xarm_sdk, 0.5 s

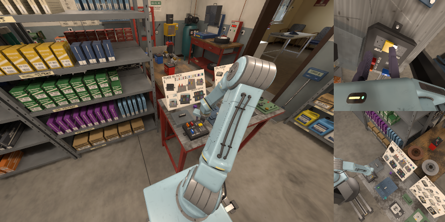R 413 -291 970, 11 -15 -98, -80 -60 0, 38. Base. Camera 16 154 1581, 67 -27 -69, -38 -93 0
arm.set_servo_cartesian([412.9, -291.4, 970.1, 179.8, -10.5, -53.3])
arm.set_gripper_position(448)
base.move(0.0, 0.0, 0.0)

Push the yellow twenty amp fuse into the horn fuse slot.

arm.set_servo_cartesian([421.8, -282.9, 970.9, 180.1, -5.1, -92.0])
